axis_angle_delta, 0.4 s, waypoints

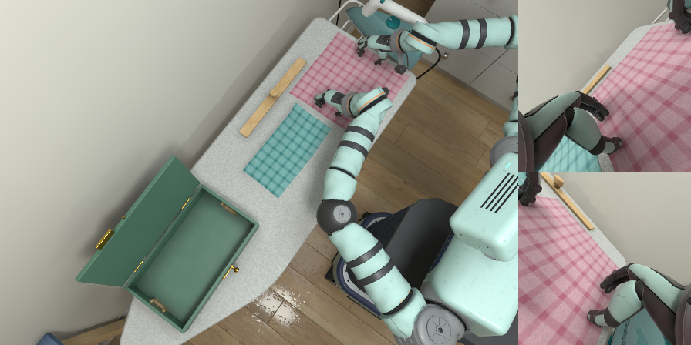R 562 -374 891, 1 0 -100, 100 -4 1, 41, tips 12 13 104, 17 67 105, 4 67 105. L 572 -167 891, 1 0 -100, -100 5 -1, 41, tips 13 -13 104, 18 -67 105, 3 -67 105. Base. Camera 478 321 1921, 15 -20 -97, -83 -56 -1

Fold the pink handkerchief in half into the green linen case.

right position: 0.0 -0.1 -0.5; rotation: -0.13 0.21 -0.97 0.7; gripper: 1.6; thumb: 0.1 1.1 0.0; index: 0.0 -1.5 0.0; middle: 0.0 -1.5 0.0
left position: 0.1 0.0 -0.4; rotation: 0.17 0.59 -0.79 0.8; gripper: 1.6; thumb: 0.0 -1.2 0.0; index: 0.0 1.5 0.0; middle: 0.0 1.4 0.0
base: 0.0 -0.1 0.0
